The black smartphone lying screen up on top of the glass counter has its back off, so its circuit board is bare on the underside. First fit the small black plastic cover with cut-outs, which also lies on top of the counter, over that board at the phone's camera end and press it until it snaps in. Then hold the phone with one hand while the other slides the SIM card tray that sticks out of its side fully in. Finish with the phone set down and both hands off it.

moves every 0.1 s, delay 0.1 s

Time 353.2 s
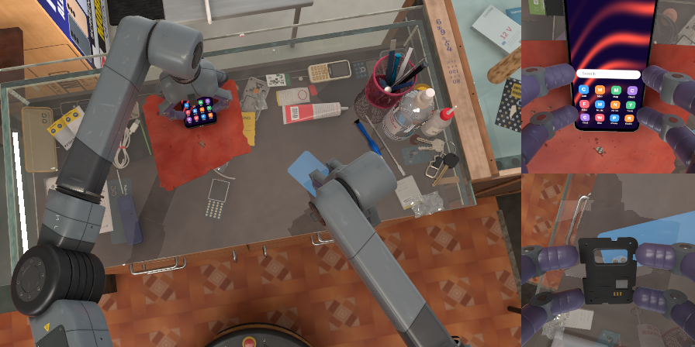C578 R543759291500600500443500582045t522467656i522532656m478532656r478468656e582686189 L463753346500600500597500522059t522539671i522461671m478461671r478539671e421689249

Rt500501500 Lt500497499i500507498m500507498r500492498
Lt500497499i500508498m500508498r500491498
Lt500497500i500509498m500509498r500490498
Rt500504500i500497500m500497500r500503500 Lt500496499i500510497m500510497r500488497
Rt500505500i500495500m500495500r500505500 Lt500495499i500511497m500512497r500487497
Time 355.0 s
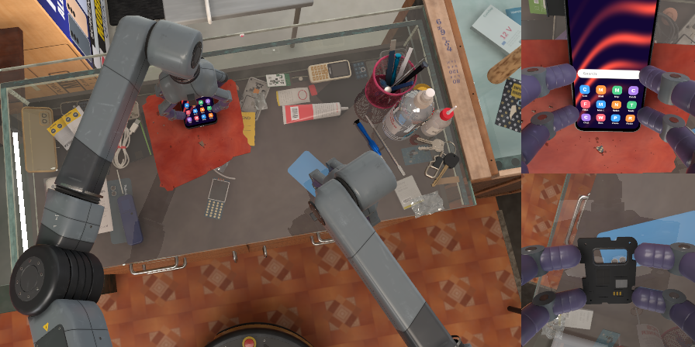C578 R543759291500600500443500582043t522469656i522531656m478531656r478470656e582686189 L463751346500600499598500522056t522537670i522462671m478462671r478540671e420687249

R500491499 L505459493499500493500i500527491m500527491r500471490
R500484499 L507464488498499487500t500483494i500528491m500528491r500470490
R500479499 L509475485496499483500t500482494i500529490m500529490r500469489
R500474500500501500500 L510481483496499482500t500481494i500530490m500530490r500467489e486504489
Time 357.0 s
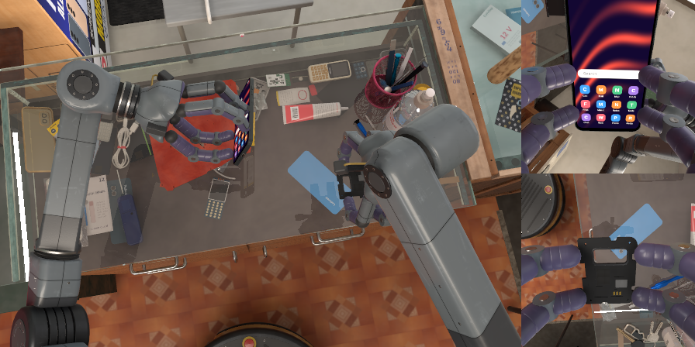C578 R542706291479598496494503600043t522469656i522531656m478531656r478470656e587665192 L489702313594529483533415540055t522536670i522462671m478462671r478540671e412714223

R500474499498510504500e503486501 L513483483495500481500
R500474499498510504500e506482499 L513483483496500481500
R500474500498510504500e504483499 L514483483496501481500
R500474500498510504500 L514484482496501481500
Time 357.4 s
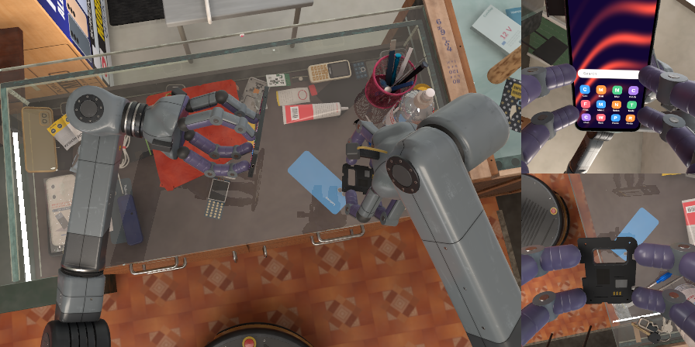C578 R541695291473596497510506599043t522469656i522531656m478531656r478470656e588658192 L495694306598500483508412546055t522536670i522462671m478462671r478540671e421726215

R500474500498511504500 L514484483496500481500
R499474499498511504500 L514485483495500481500
R499474499498510504500 L515486482496501482500
R500474500498510504500 L515487482496501482500
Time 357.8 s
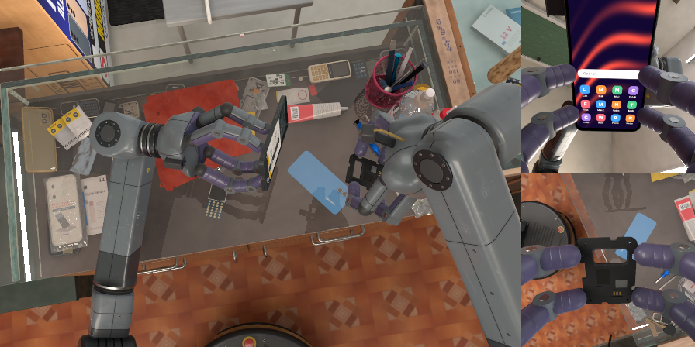C578 R541684292467594499525510596043t522469656i522531656m478531656r478470656e589654192 L501686299594472483484416552055t522536670i522462671m478462671r478540671e432735207

R500474500499511504500 L515487483496501481500
R499474499499511504500 L515487483496501481500
R500474499498510504500 L515487483496501481500
R500474500498510504500 L515488482496501481500
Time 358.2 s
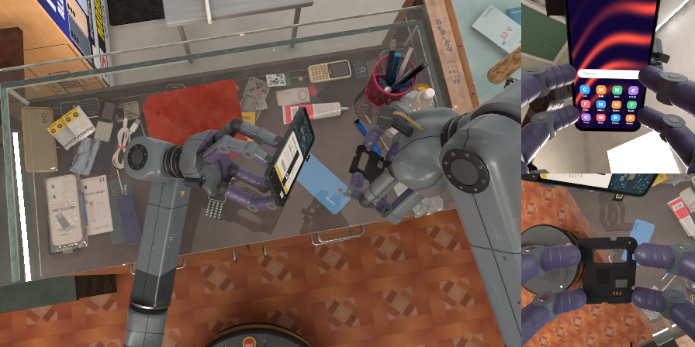C578 R540672292461592502540514591043t522469656i522531656m478531656r478470656e589650192 L507680291583446485463427557055t522536670i522462671m478462671r478540671e446742197

R499474500498510504500 L515487482496501481500
R499474499498510504500 L515487482496501481500e542505475
R498476499498510504500 L515487483496500482500e542502475
R496484500499510504500 L515487484497500483500
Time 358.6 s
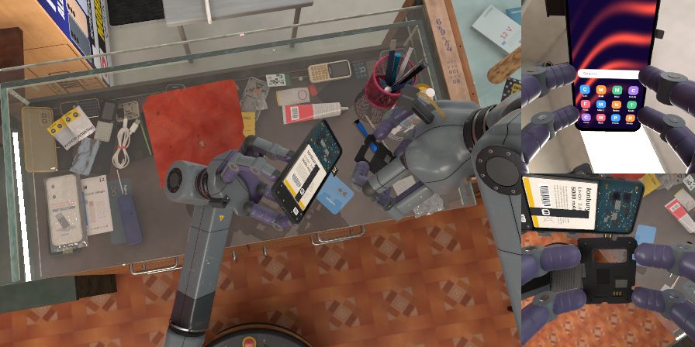C578 R540661292457590506552520583043t522469656i522531656m478531656r478470656e589646191 L512674284564424488445444562055t522536670i522462671m478462671r478540671e464744186

R493494501499509503500 L513489485497501485500
R490505502499505502500 L509492489498501488500
R489514503500502501500 L506495493498501492500
R490517502500501500500e503508500
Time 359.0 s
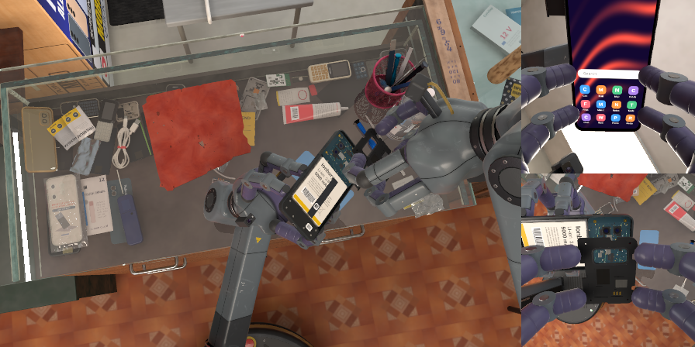C578 R537660292454588509560524577043t522469656i522531656m478531656r478470656e590648191 L517669278548412492435459564055t522536670i522462671m478462671r478540671e475744179

R492515501 L501498499
R494511501 L501499499501500500500
R496508501
R498503500 L500499500
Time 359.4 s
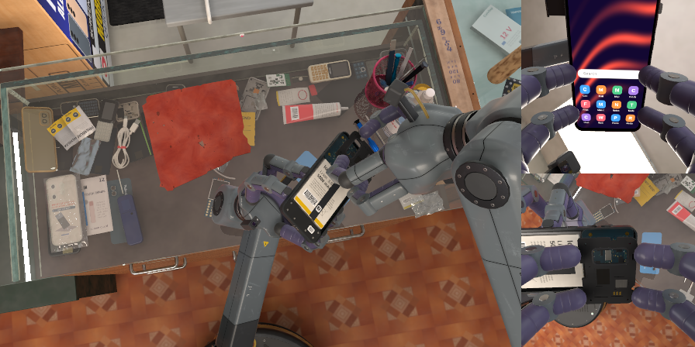C578 R533666293454588509561524576043t522469656i522531656m478531656r478470656e590651191 L517669278546412492435460564055t522536670i522462671m478462671r478540671e475744179

hold
hold
hold
hold
R498505501
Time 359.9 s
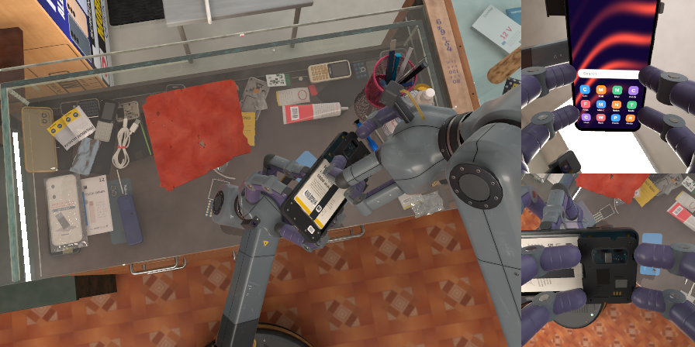C578 R533666293454588509560523576043t522469656i522531656m478531656r478470656e590651191 L517669278546412492435460564055t522536670i522462671m478462671r478540671e475744179

R496510501
R496509501
R497506500
hold
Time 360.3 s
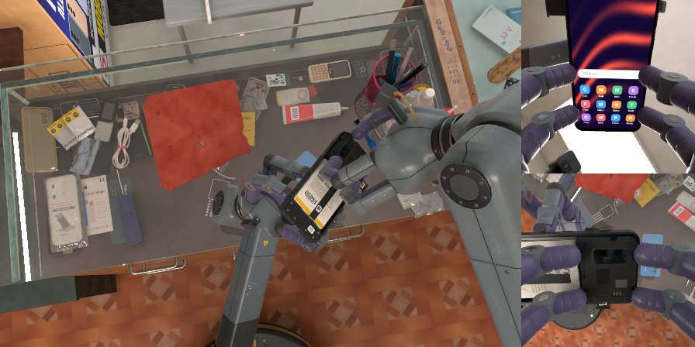C578 R532670294454588509561523576043t522469656i522531656m478531656r478470656e590653191 L517669278546412492435460564055t522536670i522462671m478462671r478540671e475744179

hold
hold
hold
R500500500500501501500
R500499500
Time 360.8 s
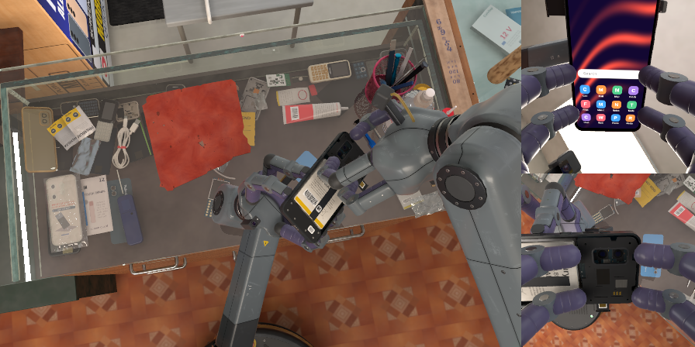C578 R531670294454588509561524576043t522469656i522531656m478531656r478470656e590653191 L517669278546412492435460564055t522536670i522462671m478462671r478540671e475744179

hold
R500499500
hold
hold
Rt500504498i500493498m500491496r500509496
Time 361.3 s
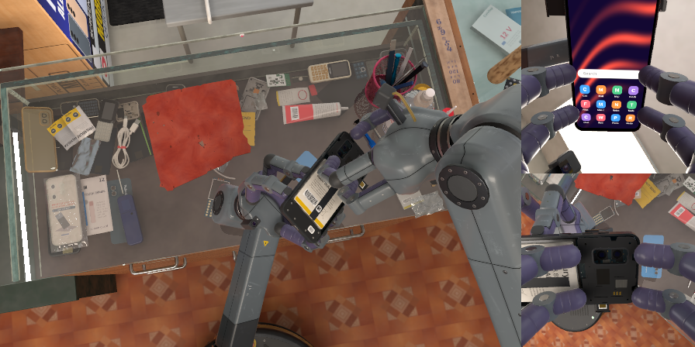C578 R531670294453588510561524576043t522469656i522531656m478531656r478470656e590653191 L517669278546412492435460564055t522536670i522462671m478462671r478540671e475744179

Rt500506498i500491497m500490496r500510496
R500500499t500502499i500497499m500497499r500503499
Rt500499500i500501500m500501500r500499500
R500500500t500497500i500502500m500502500r500498500
R500500500i500503500r500497500
Ri500502500m500502500
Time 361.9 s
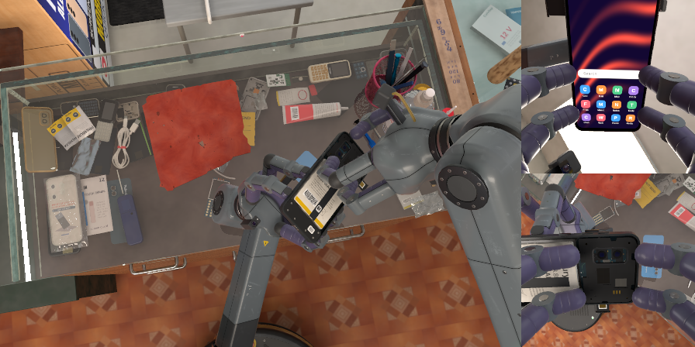C578 R531670294453588510561524576046t522467656i522532656m478532656r478468656e590654191 L517669278546412492435460564055t522536670i522462671m478462671r478540671e475744179

hold
R502497499
R504493499
R507486498
R509482497
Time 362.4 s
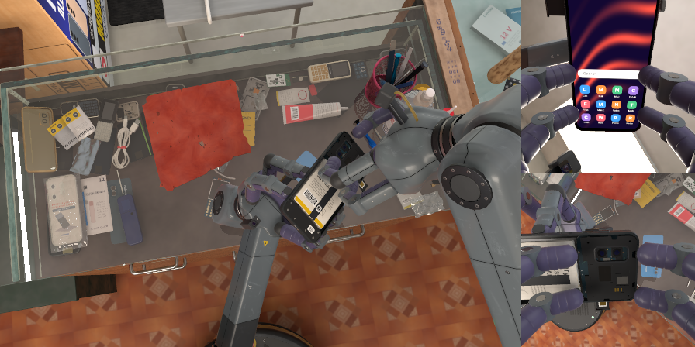C578 R532668294453588510561524576048t522466656i522533656m478533656r478467656e590652191 L517669278546412492435460564055t522536670i522462671m478462671r478540671e475744179

R508484498
R506488499
R503493499
hold
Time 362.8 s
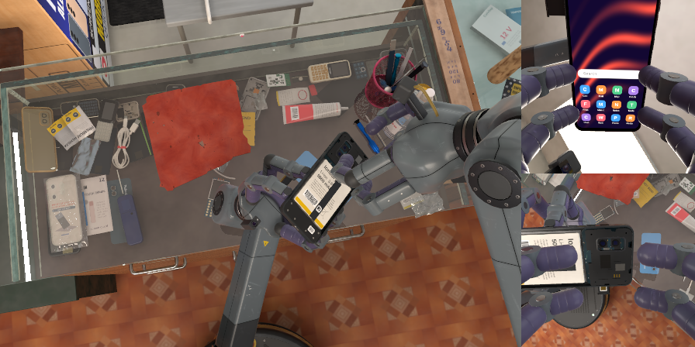C578 R535662293453588510561524576048t522466656i522533656m478533656r478467656e590649191 L517669278546412492435460564055t522536670i522462671m478462671r478540671e475744179

hold
Rt500501500
Rt500509506i500497507m500497507r500503507
Rt500533513i500490520m500491520r500509520
Rt500554512i500488528m500488528r500512528
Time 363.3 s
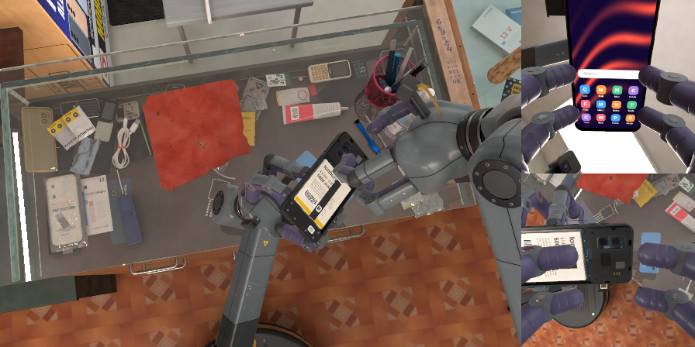C578 R536662293453588510561524576042t522471660i522533660m478533660r478467660e590649191 L517669278546412492435460564055t522536670i522462671m478462671r478540671e475744179

Rt500566498i500480522m500480521r500520521
Rt500552488i500483510m500483510r500517510
Rt500534483i500487502m500488502r500512502
Rt500521485i500482499m500494500r500506500
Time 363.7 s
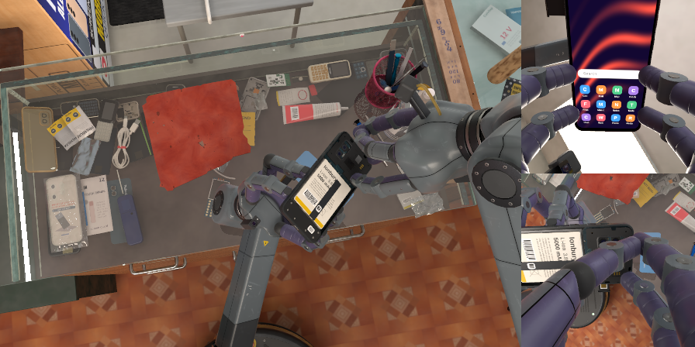C578 R536662293453588510561524576000t522527673i522538689m478517686r478483686e590649191 L517669278546412492435460564055t522536670i522462671m478462671r478540671e475744179

Rt498513489i500478496m500493496r500507496
Rt490498497i500463480m500491483r500509483
Rt483479503i500470459m500496461r500504461
Rt482476502i500476449m500501451r500499451
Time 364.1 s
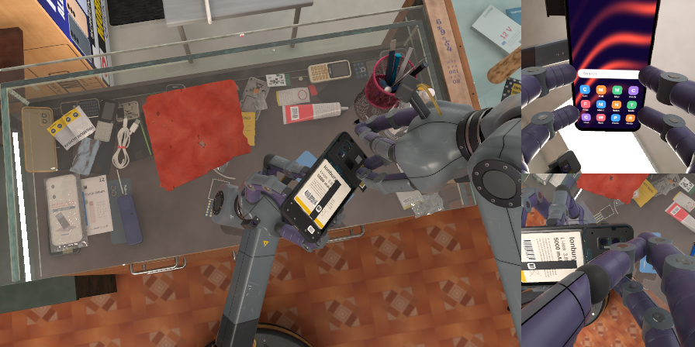C578 R535662293453588510561524576000t518525672i522533684m478508678r478492678e590649191 L517669278546412492435460564055t522536670i522462671m478462671r478540671e475744179

Rt488479502i500486453m500504460r500495463
Rt497491500i500501475m500506479r500494479
Rt497493501i500505492m500504493r500496492
Rt498496501i500502497m500503497r500497496
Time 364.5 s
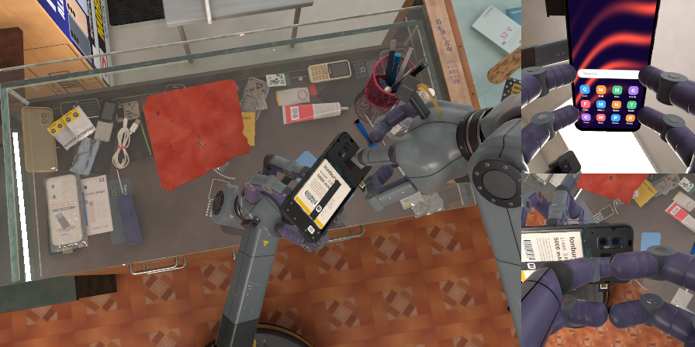C578 R536662293453588510561524576000t502502674i522513633m478512632r478488633e590649191 L517669278546412492435460564055t522536670i522462671m478462671r478540671e475744179

R500501499t498498500r500499498
R496504496t499501500i500500498
R493507493500499500500i500499499
R492508494
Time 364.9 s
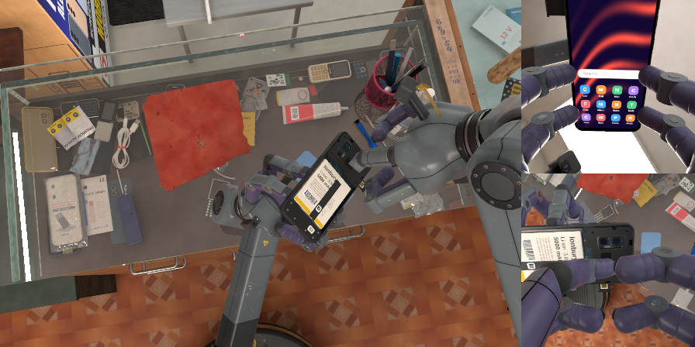C578 R534663292453588510561524576000t500499675i522515631m478513630r478486630e592651191 L517669278546412492435460564055t522536670i522462671m478462671r478540671e475744179

R494507497
R496507499t500501501
R497505500
R498503500t500499501
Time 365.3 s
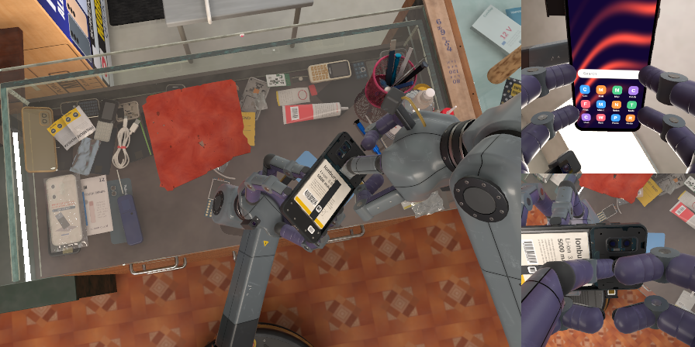C578 R532666291453588509560524576000t500501675i522514630m478513630r478486630e592653191 L517669278546412492435460564055t522536670i522462670m478462671r478540671e475744179

Rt501499501
R499502500t501498501
hold
L501498499
Rt501498501
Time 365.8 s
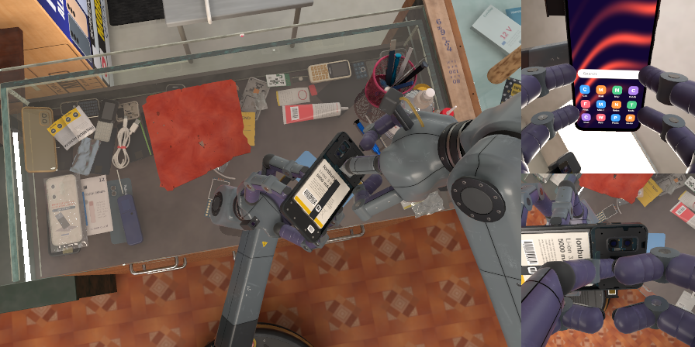C578 R532666291453588509560524576000t500501676i522514630m478513630r478486630e592653191 L517669278547412493435460564055t522536670i522462670m478462671r478540671e475744178

R499501500
R502495499
R506491497501500501500t501498502
R510495494505501505500t500499501e522511490
R513502491509502510500t499501500e536528481 Le501500501
